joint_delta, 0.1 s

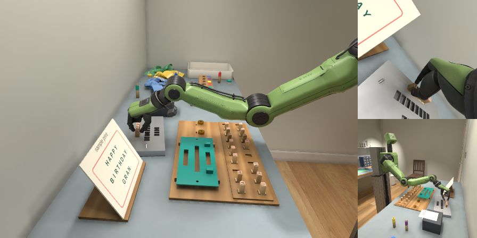R joints 47 18 62 -62 -8, 728 -377 53, 13 -32 -94, 98 -8 16, 7, tips 16 31 125, 16 61 126, 7 45 62, -10 43 55. Torso joints 616. Base. Camera 702 457 482, -14 -90 -42, -99 14 3

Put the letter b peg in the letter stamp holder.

R511508540442518504t500498500i499504500m500499506r500497507 B500500500
